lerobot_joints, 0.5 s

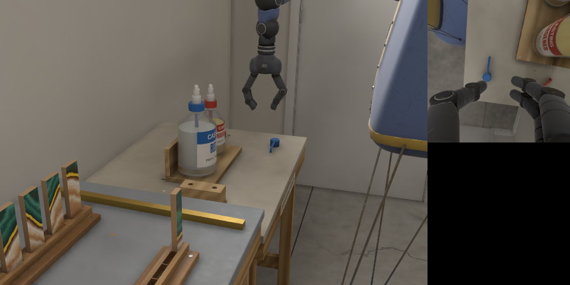R joints 113 54 -125 131 -69 -1 152, 567 -310 166, 1 0 -100, 98 18 1, 48, tips 0 -36 176, 15 34 178, -15 34 178. Torso joints 676. Base. Camera 75 1331 667, 36 -86 -36, -92 -38 0
{"j1.pos": 112.6, "j2.pos": 54.4, "j3.pos": -124.8, "j4.pos": 130.5, "j5.pos": -69.4, "j6.pos": -1.3, "j7.pos": 151.7, "grip.pos": 31, "thumb_x.pos": 0.0, "thumb_y.pos": -35.6, "thumb_z.pos": 176.1, "index_x.pos": 15.2, "index_y.pos": 34.4, "index_z.pos": 177.8, "middle_x.pos": -15.2, "middle_y.pos": 34.5, "middle_z.pos": 178.0, "t1.pos": 675.9, "forward.pos": 0.0, "left.pos": 0.0, "turn_left.pos": 0.0}

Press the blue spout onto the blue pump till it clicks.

{"j1.pos": 102.6, "j2.pos": 59.8, "j3.pos": -124.7, "j4.pos": 130.3, "j5.pos": -67.8, "j6.pos": -11.1, "j7.pos": 151.3, "grip.pos": 31, "thumb_x.pos": 0.0, "thumb_y.pos": -35.6, "thumb_z.pos": 176.0, "index_x.pos": 15.2, "index_y.pos": 34.8, "index_z.pos": 177.7, "middle_x.pos": -15.2, "middle_y.pos": 34.6, "middle_z.pos": 178.0, "t1.pos": 676.4, "forward.pos": 0.0, "left.pos": 0.0, "turn_left.pos": 0.0}
